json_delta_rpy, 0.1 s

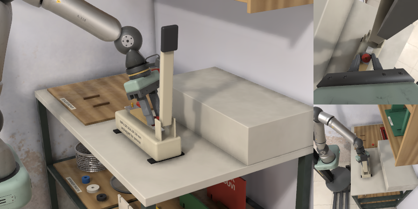R 463 -240 100, 17 -29 -94, -86 -51 0, 34. Base. Camera -122 -1436 645, 41 84 -36, 89 -46 -4

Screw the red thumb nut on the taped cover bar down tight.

{"arm": {"position": {"x": 0.0, "y": -0.1, "z": 0.9}, "rotation": {"roll": -0.1, "pitch": 0.0, "yaw": 9.6}}}
